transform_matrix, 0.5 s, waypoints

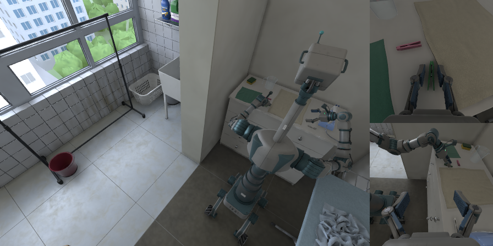R 516 -78 1084, 9 81 -57, 98 3 19, 96. L 692 257 884, 74 -19 -64, -25 -97 0, 29. Base. Camera -855 -32 2117, 50 44 -75, 66 -75 0
right matrix: -0.176 0.980 0.088 0.516 0.580 0.031 0.814 -0.078 0.795 0.194 -0.574 1.084; gripper: 0.096
left matrix: 0.620 -0.249 0.744 0.692 -0.159 -0.969 -0.191 0.257 0.769 0.000 -0.640 0.884; gripper: 0.029
base: 0.000 0.000 0.000

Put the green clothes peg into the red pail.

right matrix: -0.176 0.980 0.088 0.516 0.578 0.031 0.815 -0.078 0.797 0.194 -0.572 1.084
left matrix: 0.621 -0.240 0.746 0.691 -0.154 -0.971 -0.185 0.257 0.768 0.000 -0.640 0.882; gripper: 0.000
